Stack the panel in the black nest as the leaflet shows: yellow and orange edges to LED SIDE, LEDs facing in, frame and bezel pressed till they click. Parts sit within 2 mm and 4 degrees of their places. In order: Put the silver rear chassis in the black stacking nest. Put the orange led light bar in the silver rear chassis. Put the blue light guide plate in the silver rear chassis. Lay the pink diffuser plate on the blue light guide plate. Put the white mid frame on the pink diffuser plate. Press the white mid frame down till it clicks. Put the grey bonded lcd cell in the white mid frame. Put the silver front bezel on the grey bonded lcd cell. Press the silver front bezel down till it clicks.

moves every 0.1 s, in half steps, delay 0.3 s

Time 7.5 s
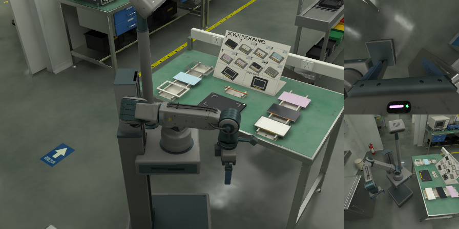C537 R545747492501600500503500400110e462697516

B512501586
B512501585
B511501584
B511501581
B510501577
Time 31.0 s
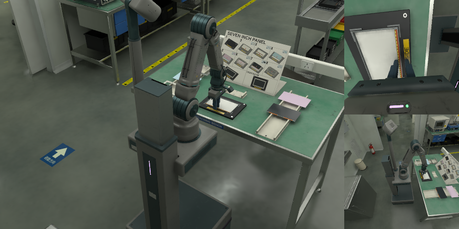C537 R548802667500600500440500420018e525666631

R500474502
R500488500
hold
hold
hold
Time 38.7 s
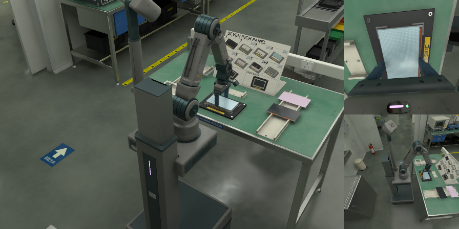C537 R557801678500600500440500420093e531670636

hold
hold
hold
hold
R500500498
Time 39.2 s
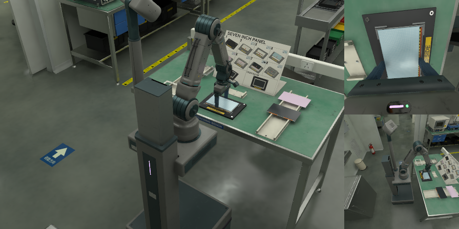C537 R557802678500600500440500420093e531670637

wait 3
R500498500500500500517
R500494500
R500480500
R500466500
R500460500
R500462500
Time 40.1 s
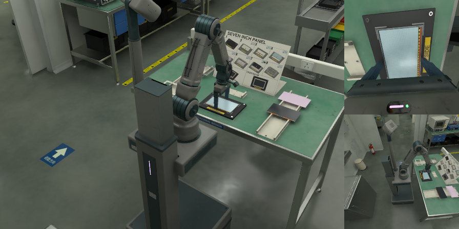C537 R557800678500600500440500420110e530669635

R500470502
R500480500
R500492500
hold
hold
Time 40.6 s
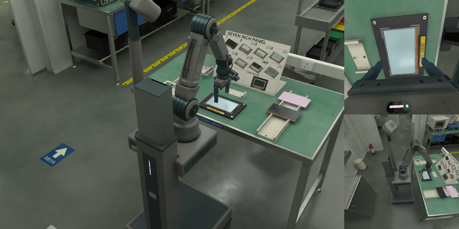C537 R557791678500600500440500420110e526666630

R512500499500500500495
R530502501
R550502501
R568504501e542514506
R587504497
R599504496
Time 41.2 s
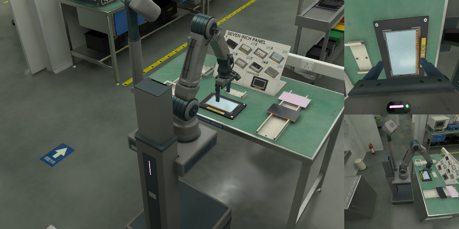C537 R561791678500600500440500420105e529667631

R605504496
R605504496
R605502494
R605502494
R605502494
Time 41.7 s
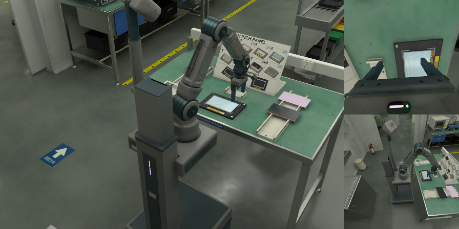C537 R585792678500600500440500420105e543673633

R605502494
R605502494
R605502494
R605502494
R605502496e560560500
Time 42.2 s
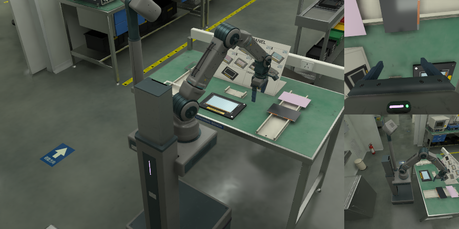C537 R613792677500600500440500420105e558684635

R607502499e562570502
R604502502e562578506
R599506512
R591508519
R570516525
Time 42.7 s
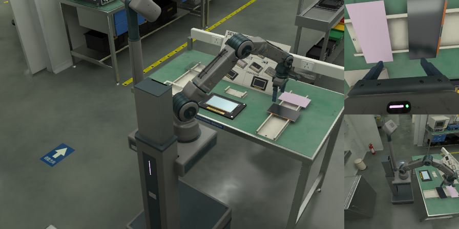C537 R642793677499600500440500420105e574701637

R546520527
R524520521498500498500
R509514511
R502508504
hold
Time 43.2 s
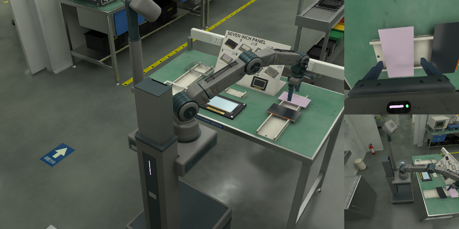C537 R660796683499600500440500420105e584724642

hold
hold
R500498500
hold
hold
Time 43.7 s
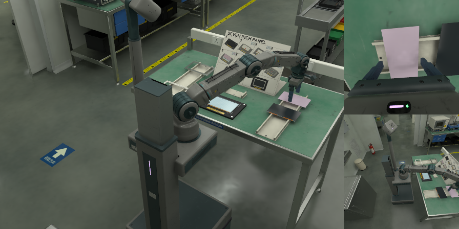C537 R660798684500600500440500420105e584725642

R500498500
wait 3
R498508496
R499518494
R499518494
R498516498
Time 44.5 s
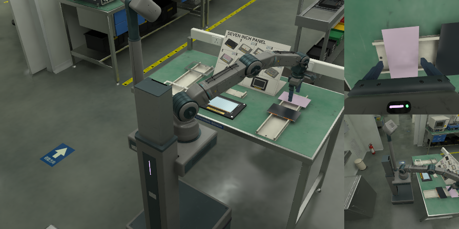C537 R660798683500600500440500420105e584724642

R500508500
R500506500
hold
hold
hold
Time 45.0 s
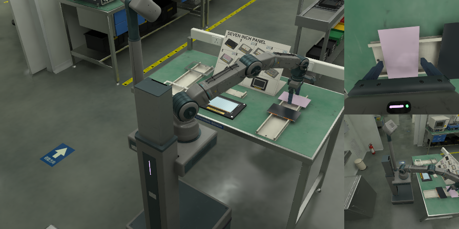C537 R660802683500600500440500420105e585725642

R500498500500500500486
hold
hold
R500500500
hold
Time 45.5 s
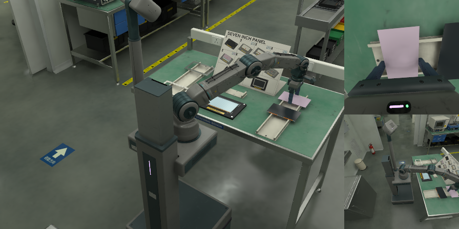C537 R660802683500600500440500420093e585725642

hold
R497488494500500500497
R491474485
R477464468
R461464450
R438468437
R418472435
R403480450502500502500
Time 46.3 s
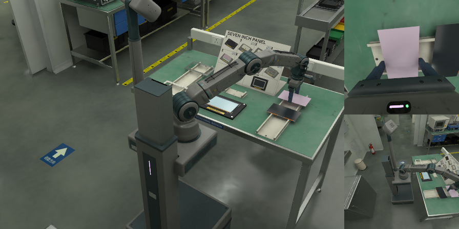C537 R657797678500600500440500420093e581712638

R393486467e437412468
R387494487e436426479
R384496498e435438491
R384500510e436448500
R386500519e438454502
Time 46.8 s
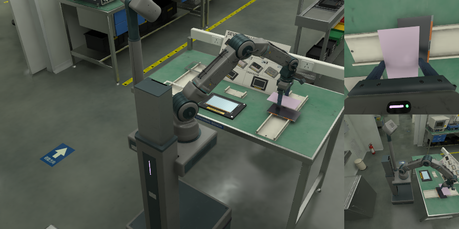C537 R634791665500600501440501420093e565687629

R387502523e441460504
R389504525e443466506
R391506527e445472507
R391508529e447476509
R391510529e451478509
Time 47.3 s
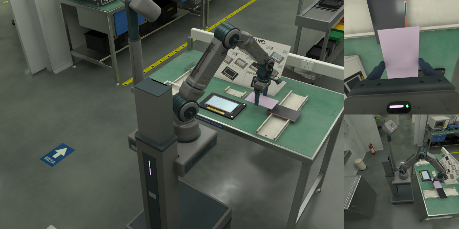C537 R603792668500600500440500420093e548674629

R393512529e455482512
R395514528e458486514
R401518526e464492515
R422520520500500500500e474496516
R442520512e484500515
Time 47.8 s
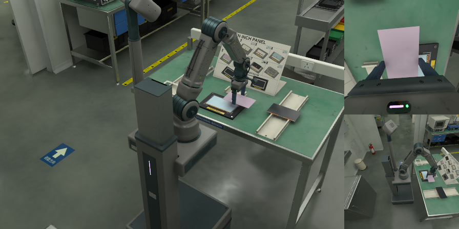C537 R574794674500600500440500420093e535669632

R465516507
R480512502
R492506501
hold
hold
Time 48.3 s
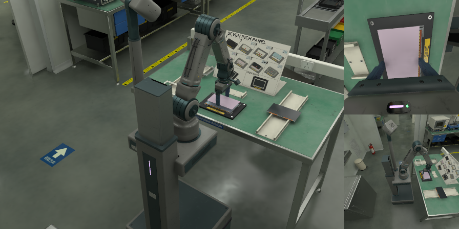C537 R557799678500600500440500420093e531669635

hold
R500504500
R500506500
R500508500
R500506500
hold
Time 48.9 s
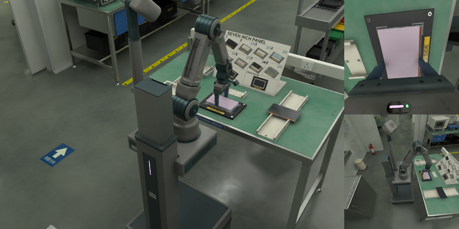C537 R556800678500600500440500420093e531669635

R502502500
hold
R500500500
hold
hold
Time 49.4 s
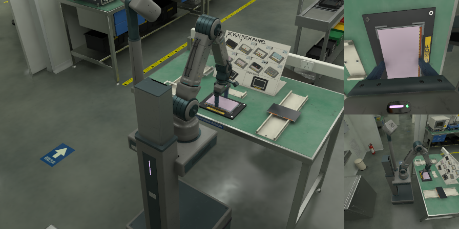C537 R557801678500600500440500420093e532670636

R500498500500500500517
R500494500
R500482500
R500468500
R500460500
R500460500
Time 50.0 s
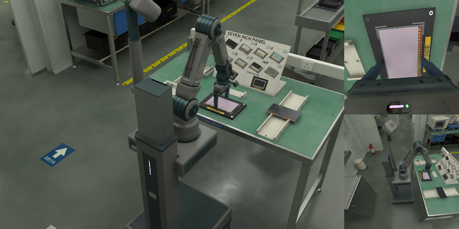C537 R556801678500600500440500420110e531669635

R502470500
R500480500
R500492500
hold
hold
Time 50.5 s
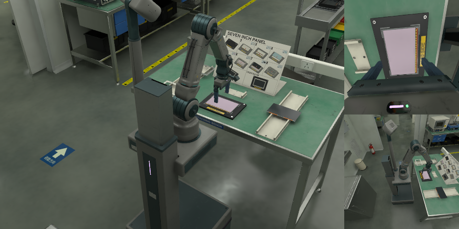C537 R557791678500600500440500420110e526666630

hold
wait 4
R487502505500500500460
R473502509500500500460
R454502519500500500460
R439502526500500500464
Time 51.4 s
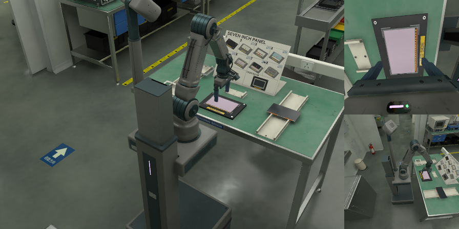C537 R556791678500600500440500420092e526666630

R422504532
R410504537
R406502539
R405502541
R405502541500500500500
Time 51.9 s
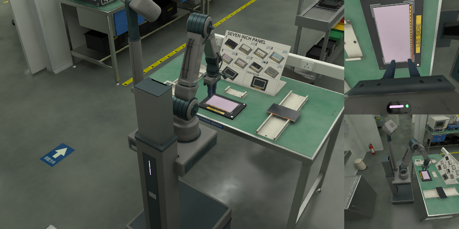C537 R538792685500600500440500420034e520665633

R405502541
R405502541
R405504541e479510530
R404506539
R406506539
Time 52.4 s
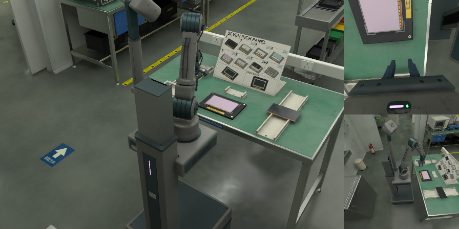C537 R512792695500600500440500420034e512666639

R410508539
R416510538
R431512529
R448512521
R469510513
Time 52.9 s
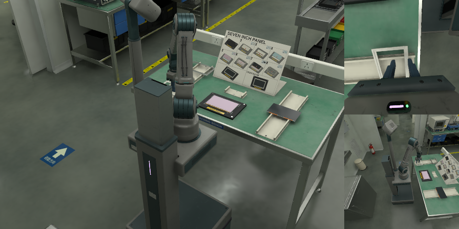C537 R487794705500600500440500420034e504670648

R483508508
R494504503
hold
hold
hold
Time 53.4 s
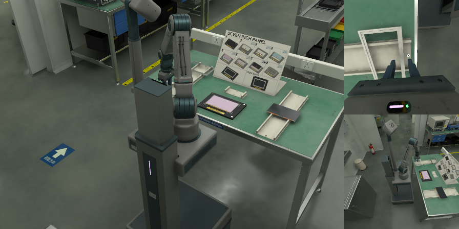C537 R479797708500600500440500420034e500673653

R500508498
R500518498
R500520498
R500514500
R500508500
R500506500
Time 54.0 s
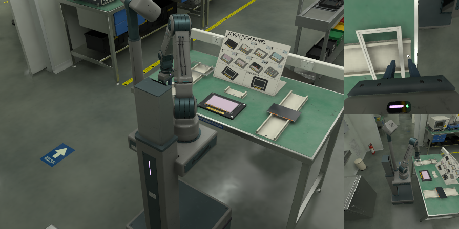C537 R479799707499600500440499420034e500674655

hold
hold
hold
R500500500500500498476
hold
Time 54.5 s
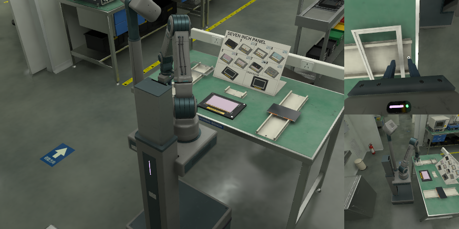C537 R479801707499600500440500420034e499675655

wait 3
R500500500500500500497
hold
hold
R509490495
R519480488
R536474478
R552472467
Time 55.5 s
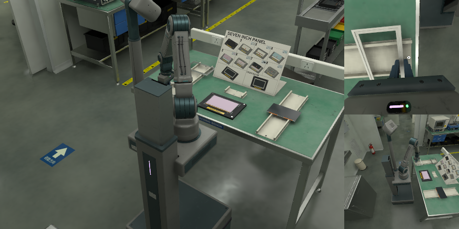C537 R479801707500600500440500420012e499674655

R569474457
R579478450500500502500
R586484446
R588488445
R588492445
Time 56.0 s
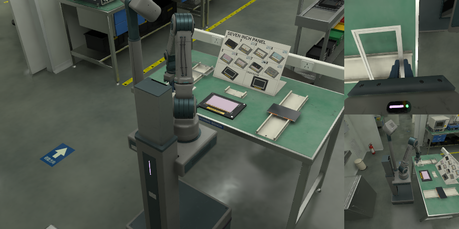C537 R492794700500600500440500420012e506668643

R588496445
R588500445
R588502447
R588506447
R586508446e532498479
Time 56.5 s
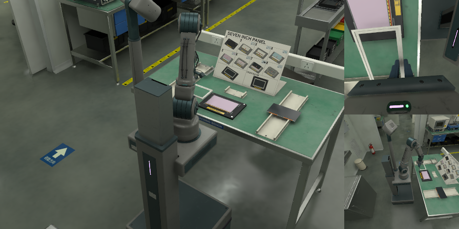C537 R516792686500600500440500420012e512664632

R584514446
R577518449
R562522462
R545522472
R528518483
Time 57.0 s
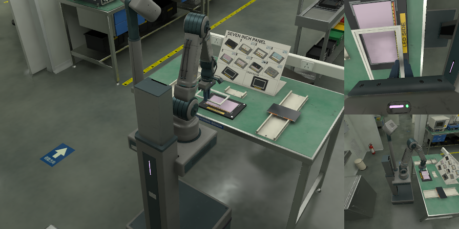C537 R540795672500600500440500420012e521664627

R515512491
hold
hold
hold
R500504500
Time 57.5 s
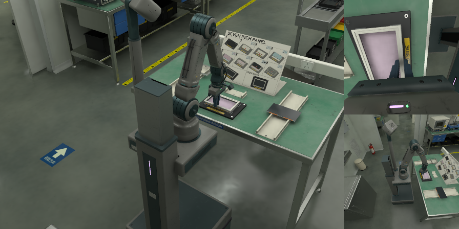C537 R549800667500600500440500420012e526665629

R500508500
R500510500
R500508500
R500506498
hold
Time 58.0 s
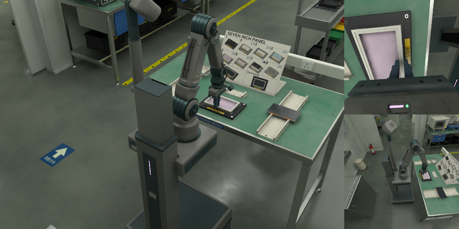C537 R549801667500600500440500420012e526666630

hold
hold
R500498500500500500540
R500496500500500500540
R500488502500500500540
R504480504500500500540
